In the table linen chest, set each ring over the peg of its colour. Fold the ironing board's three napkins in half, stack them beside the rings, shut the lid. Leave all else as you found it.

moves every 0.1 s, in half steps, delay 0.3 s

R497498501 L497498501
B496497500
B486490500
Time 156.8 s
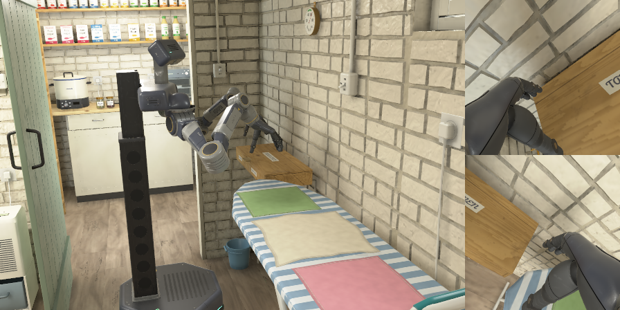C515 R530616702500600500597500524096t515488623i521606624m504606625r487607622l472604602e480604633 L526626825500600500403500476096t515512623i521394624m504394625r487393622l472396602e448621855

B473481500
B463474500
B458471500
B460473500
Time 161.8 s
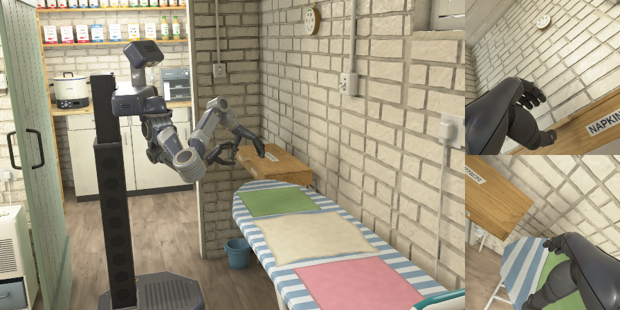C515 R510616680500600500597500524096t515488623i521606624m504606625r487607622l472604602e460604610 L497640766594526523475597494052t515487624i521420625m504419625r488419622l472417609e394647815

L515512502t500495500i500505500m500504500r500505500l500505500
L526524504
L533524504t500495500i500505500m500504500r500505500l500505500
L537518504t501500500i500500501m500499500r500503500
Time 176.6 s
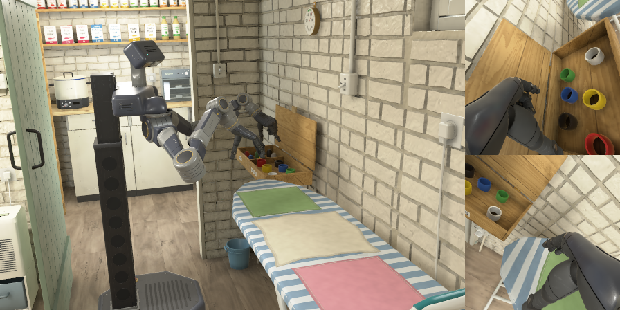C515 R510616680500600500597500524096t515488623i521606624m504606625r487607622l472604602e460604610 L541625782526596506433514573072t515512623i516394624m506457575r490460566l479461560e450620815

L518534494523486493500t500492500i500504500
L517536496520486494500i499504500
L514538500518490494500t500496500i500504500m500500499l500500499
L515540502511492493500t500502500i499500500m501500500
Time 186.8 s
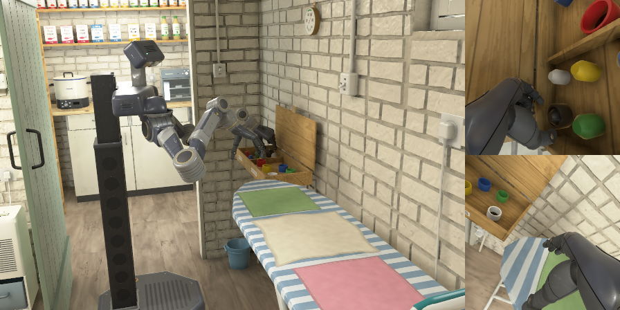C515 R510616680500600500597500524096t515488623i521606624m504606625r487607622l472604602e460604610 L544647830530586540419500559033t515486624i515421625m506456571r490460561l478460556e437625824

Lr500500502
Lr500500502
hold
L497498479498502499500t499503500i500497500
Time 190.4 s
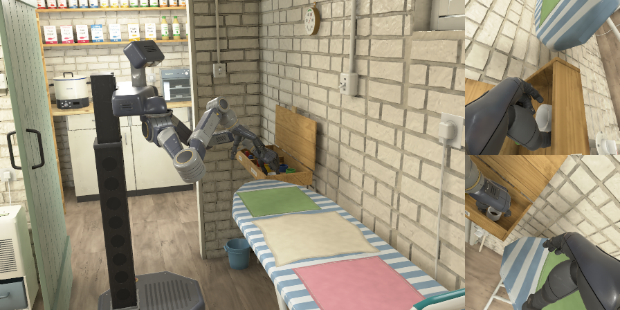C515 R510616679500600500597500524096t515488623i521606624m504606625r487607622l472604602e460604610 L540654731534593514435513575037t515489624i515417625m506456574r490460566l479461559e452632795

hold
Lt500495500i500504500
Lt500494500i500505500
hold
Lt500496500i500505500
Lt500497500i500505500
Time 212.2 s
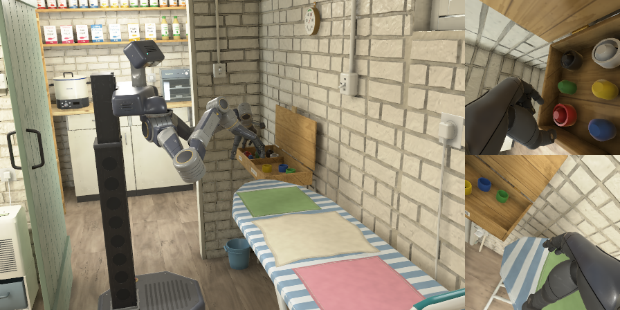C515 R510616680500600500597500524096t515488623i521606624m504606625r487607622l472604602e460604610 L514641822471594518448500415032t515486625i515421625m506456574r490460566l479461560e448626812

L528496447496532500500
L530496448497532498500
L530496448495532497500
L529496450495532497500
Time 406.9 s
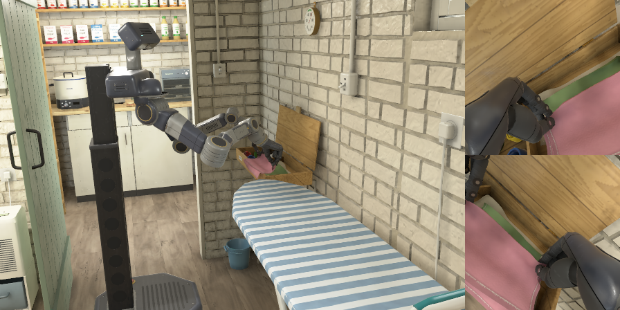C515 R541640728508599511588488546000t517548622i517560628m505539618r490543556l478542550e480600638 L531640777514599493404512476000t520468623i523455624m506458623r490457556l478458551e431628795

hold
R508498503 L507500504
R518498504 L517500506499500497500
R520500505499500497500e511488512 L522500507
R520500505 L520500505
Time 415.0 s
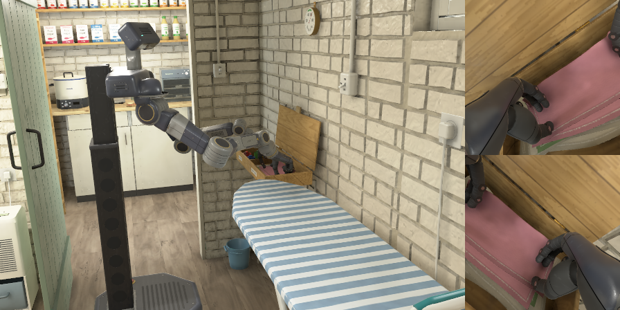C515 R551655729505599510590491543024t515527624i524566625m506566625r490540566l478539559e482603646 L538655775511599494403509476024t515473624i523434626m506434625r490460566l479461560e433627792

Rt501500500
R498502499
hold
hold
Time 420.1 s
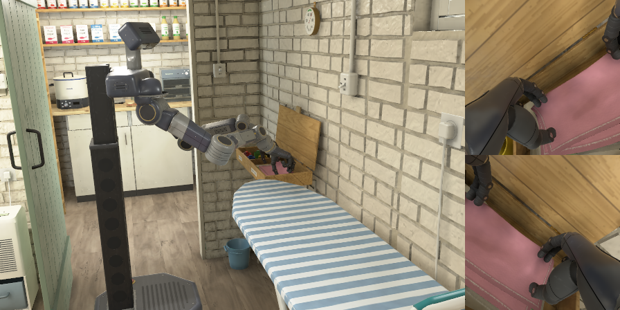C515 R552651734509599507594489533046t515516624i524577625m506577626r490540566l478539559e484602652 L542650777511599500403511476046t515484624i523423626m506423625r490460566l479461560e438624793

L498508499
hold
hold
L497498501
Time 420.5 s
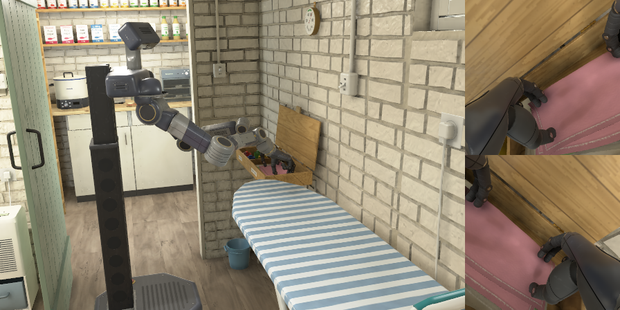C515 R552654734509599507594489533046t515516624i524577625m506577625r490540566l478539559e483603652 L542654777511599500403511476046t515484624i523423626m506423625r490460566l479461560e437625792

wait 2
R496498500500502500500 L497498501
R493498500 L496498502500502500500
R492500502500502500500 L495498504500504500500
R492500502500504500500
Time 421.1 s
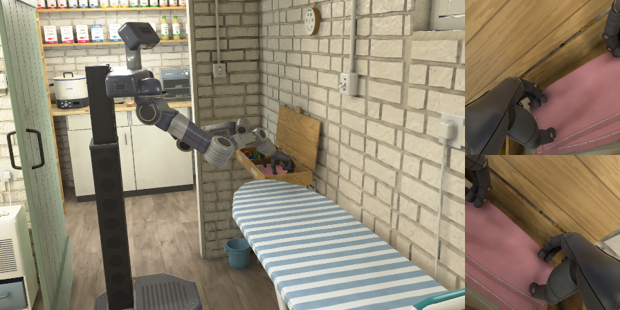C515 R552654734509599507594489533046t515516624i524577625m506577625r490540566l478539559e483603652 L542654777511599500403511476046t515484624i523423626m506423625r490460566l479461560e437625792

R492500502 L498498503500502500500
R492500502500502500500m501500499
R492500502500502500500 L498498503500504500500
R492498502500504500500m500501500 L496500502
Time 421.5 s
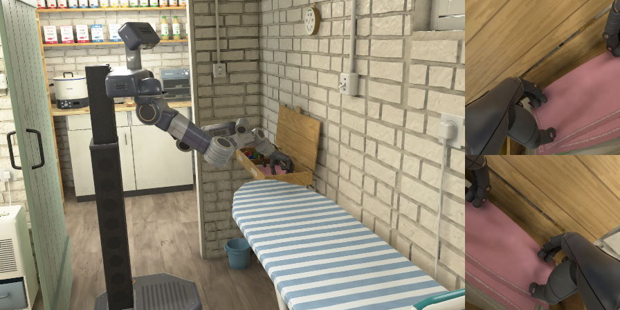C515 R551654734510599507594489531046t515516624i524578625m506577625r490540566l478539559e483604652 L542654777511599499403511478046t515484624i523423626m506423625r490460566l479461560e436625792

R492498502m499500500 L496498502
L497498501499502497500
hold
L497498501500500500500
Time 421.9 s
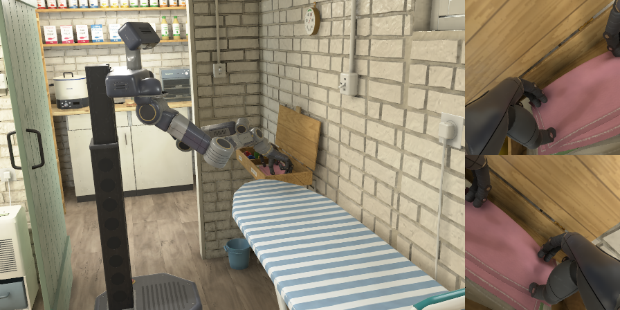C515 R549654735510599507595489529046t515516624i524577625m507578625r490540566l478539559e483605653 L541654778511599499403510480046t515484624i523423626m506423625r490460566l479461560e436625793

hold
Rt500501500
Rt500505500i500496500m500496500e504494500
R496500500
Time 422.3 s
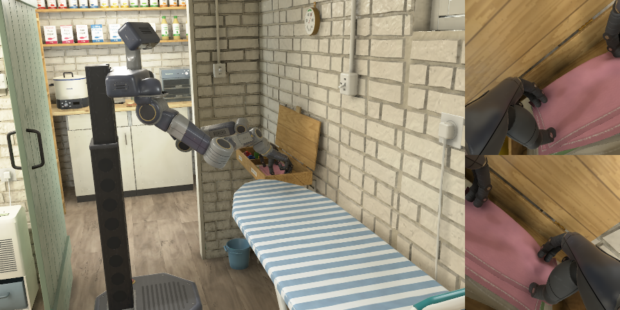C515 R549654735510599507595489529046t515516624i524577625m506578625r490540566l478539559e482605653 L541654778511599499403511481046t515484624i523423626m506423625r490460566l479461560e435625793

R493500500t500504500i500496500m500496500
R491498499t500499500i500499500m500499500 L498498499
R491498499t501507499i500497500m500497500r500500499l501500499
Rt500502500r500500501l501500500
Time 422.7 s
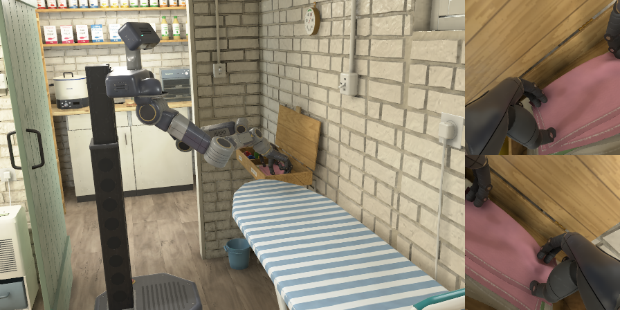C515 R549655735510599507595489529039t515520624i524574625m506574625r490540566l478539559e483604652 L541654778511599499403511481046t515484624i523423626m506423625r490460566l479461560e435625793

R496500500t501509498i500496499m500496499r500500499l500501499
Rt500498500i500501500m500501500r500500501l500500501
Rt500507499i500496500m500497500r500500499l500500499
Rt499497501i500501501m500501501r500500501l500500501
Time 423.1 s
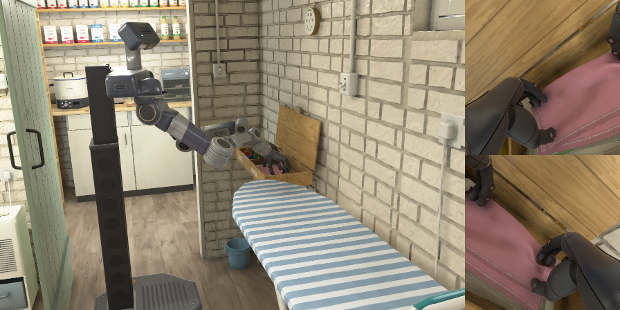C515 R548655735510599507595489529032t515524624i524571625m506571625r490540566l479539559e482605652 L541654778511599499403511481046t515484624i523423626m506423625r490460566l479461560e436625793

Rt500505500i500497500m500497500r500500499l500500499
Rt500495501i500502500m500501500r500500501l500500501
hold
hold
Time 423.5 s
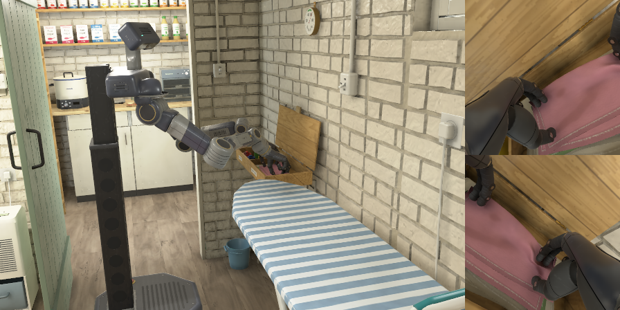C515 R547655735510599507595489529028t515527624i524569625m506570625r490540566l479539559e482605652 L541654778511599499403511481046t515484624i523423626m506423625r490460566l479461560e436625793

hold
hold
R497500501499500502500 L498500499501500498500
R499502502499500506500 L498500499500500496500
R500502500497500508500 L497500501500500496500
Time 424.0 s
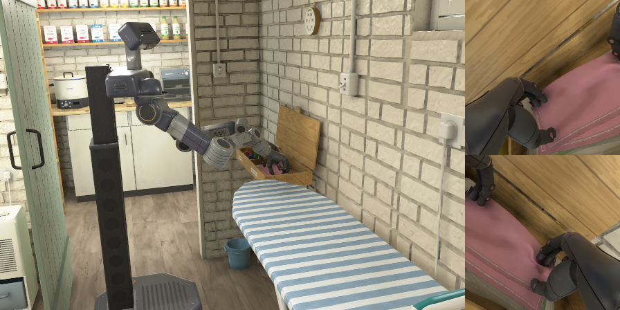C515 R547655735510599507595489529033t515523624i524571625m506571625r490540566l478539560e482605652 L541654778511599499403511481046t515484624i523423626m506423625r490460566l479461560e436625793

R500502500497500508500 L496500500500500496500
R499502502497500508500 L496502500500500496500
R500502500499500506500 L497500501500500496500
hold
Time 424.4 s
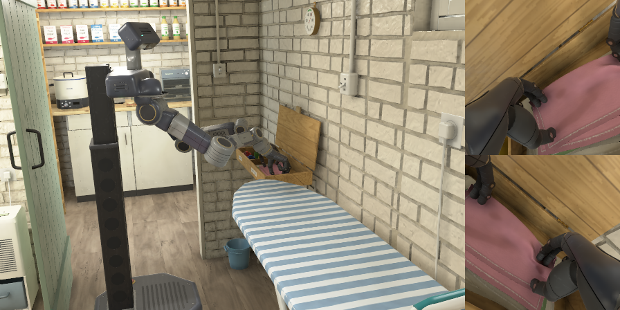C515 R548655735505600505595493529033t515523624i524571625m506571625r490540566l478539560e483604653 L541654778514599499403514481046t515484624i523423626m506423625r490460566l479461560e435626793

Rm501500501
hold
hold
hold
hold
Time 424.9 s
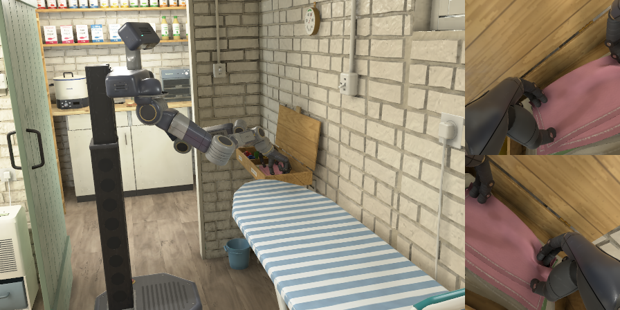C515 R548656735502600505596497529033t515523624i524571625m506571625r490540566l478539560e484603655 L541654778516599499403516481046t515484624i523423626m506423625r490460566l479461560e433627793

R497500501499500502500
R497502501496500502500
hold
R497504501496500502500m499501500
R498506499496500502500
hold
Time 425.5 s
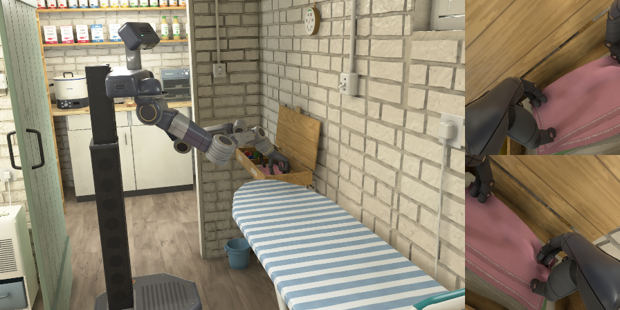C515 R548656735501600503596498529033t515523624i524571625m507571626r490540566l478539560e485603655 L541654778516599499403516481046t515484624i523423626m506423625r490460566l479461560e433627793

hold
R498506499 L498500499
hold
hold
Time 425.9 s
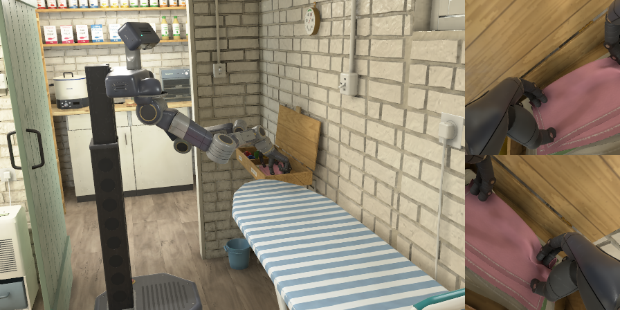C515 R548656735500600501596500529033t515523624i524571625m506571625r490540566l478539560e485602656 L541654778516599499403516481046t515484624i523423626m506423625r490460566l479461560e433627793

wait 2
Rt500499501i500500501
hold
Rm500501501
hold
R497506498
Rt501494500i501505500m501506501
R494506499499504502500t501491499i501508499m501509500
R492506497499508502500t501491499i501509499m501509500
R493504500500508500500t500492499i500507499m500508500
R493504500500508500500t500494500
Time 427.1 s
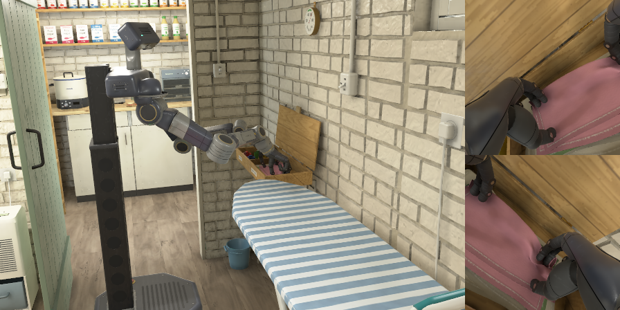C515 R548656735500600501596500529035t515522625i524572626m506572625r490540566l478539560e485602656 L541654778516599499403516481046t515484624i523423626m506423625r490460566l479461560e433627792

R493504500500508500500t500497500i500503500
R493504500500506500500t500506500i499498500m499499500r500500499l500500499
R494504499500504500500t501516499i499492500m499493500r500500497l501500498
Rt502525496i499487499m499488498l501500497
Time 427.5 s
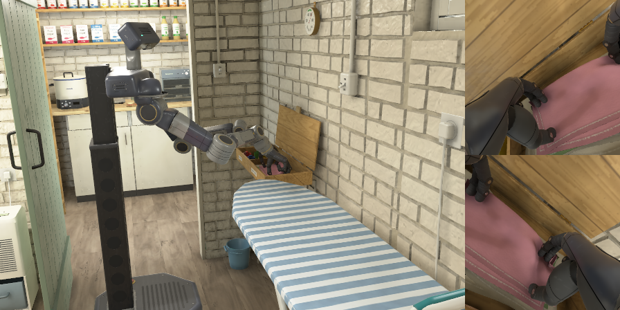C515 R547656735500600501597500523050t515514624i524580625m507579624r490540566l478539560e485603657 L541654778516599499403516481046t515484624i523423626m506423625r490460566l479461560e433627792

Rt502526494i499487498m500487497r500500497
R498504499t501514497i500492499m500491499r500500497l501500497
Rt500502500r500500497
Rt499496502i500498501r500500497l501501498
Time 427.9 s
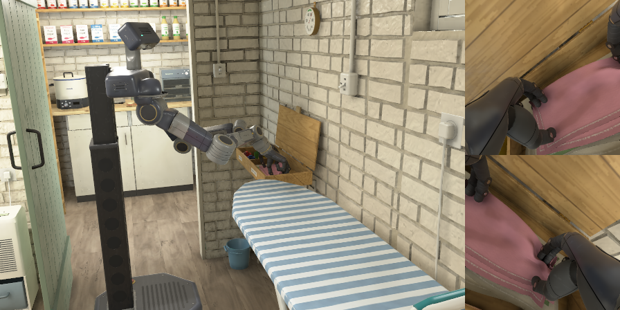C515 R546656735500600501598500521024t516532622i523571624m506571623r490540564l479539557e485603658 L541654778516599499403516481046t515484624i523423626m506423625r490460566l479461560e433627792

Rt499495502m500499501r500500497l500500498
R498504499t499495502i500500501m500500501l500500498
Rt500495502r500501498l500501498
R496504500499500502500t500496502m500501501r500502499l500501500
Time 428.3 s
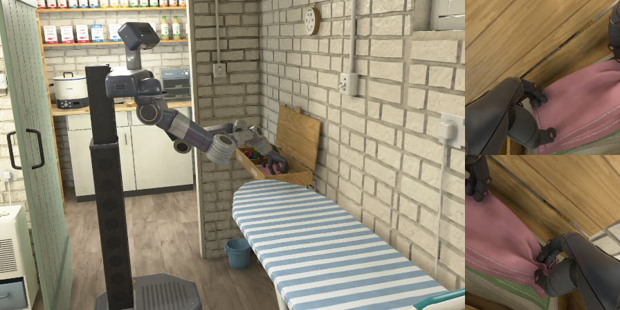C515 R546657735500600501598499521012t516538621i523566624m506565623r490540560l479539555e485603658 L541654778516599499403516481046t515484624i523423626m506423625r490460566l479461560e433627792

Rt500496501r499502501l500501501
Rr499501502l500500502
Rt500497501r500500503l500500502
Rr500499503l500499503
Rt500497501m500501501
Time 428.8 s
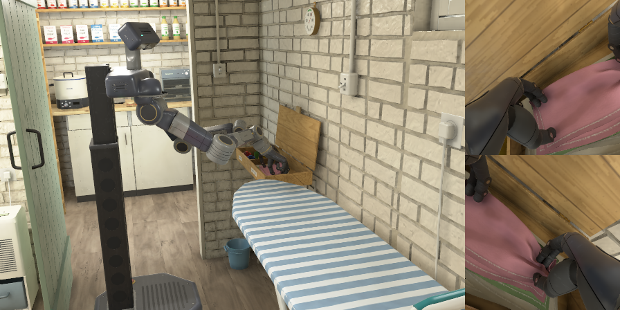C515 R546656735500600501598500521017t515533623i523566625m506565624r490541559l479540554e485603658 L541655778516599499403516481046t515484624i523423626m506423625r490460566l479461560e433627792

Ri501501501r500500502
Rr500500502l501500501
hold
Ri500501500l501500501
R498504499l500500501
Rt499493501i500505500m500505501r500500501
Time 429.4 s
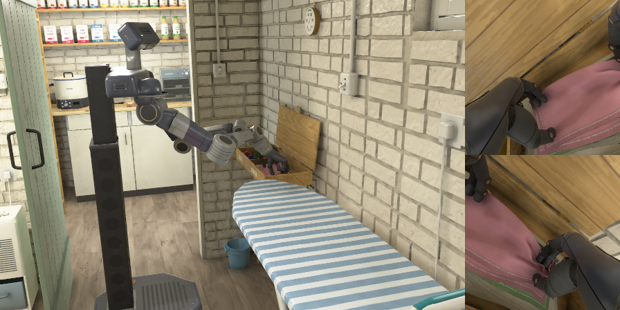C515 R546656735500600501598500521019t516532624i524566625m506565624r490541564l479539557e485603658 L541654778516599499403516481046t515484624i523423626m506423625r490460566l479461560e433627792

Rt499482502i501515501m500515502l500500501
R497502501500502500500t500474501i501522501m500524501r500500502l500500501 L499500502500502500500
Rt500475500i500521500m500523500l500500501
R498506499500502500500t500479499i500516499m500519500 L499500502501502498500
R498504499t500484498m500512499 L498500499501504498500
R497504501500504500500t500487498i500503499m500509499 L497500501500506500500
